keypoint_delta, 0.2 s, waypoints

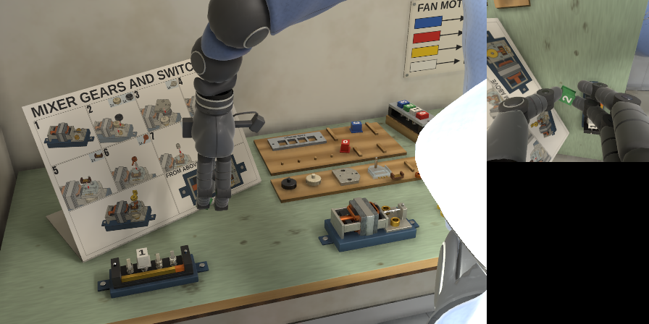R -86 541 841, -12 99 12, 14 13 -98, 20, tips 0 -21 177, 15 25 178, -15 17 179. Base. Camera 662, -2 50 87, 100 5 0

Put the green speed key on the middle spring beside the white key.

R452496476513508463519499495t500508497i500500500m500487495 B500500500
